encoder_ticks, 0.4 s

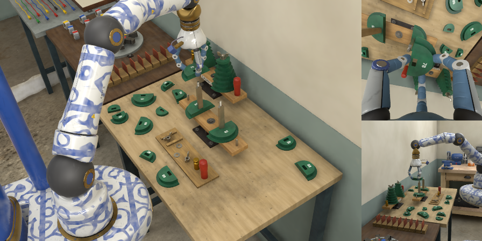R joints -56 41 -20 64 13 77 -59, 458 403 217, 0 0 -100, -11 99 0, 49, tips 0 -33 146, 28 16 146, -27 16 146. Torso joints 534. Base. Camera 242 -750 1040, 10 74 -67, 97 -21 -10
1408,2514,1819,2776,2201,2927,1378,49,0,-33,146,28,16,146,-27,16,146,534,0,0,2048

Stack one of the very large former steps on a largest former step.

1405,2496,1807,2817,2204,2908,1361,34,0,-13,139,6,1,136,-4,2,136,534,0,0,2048
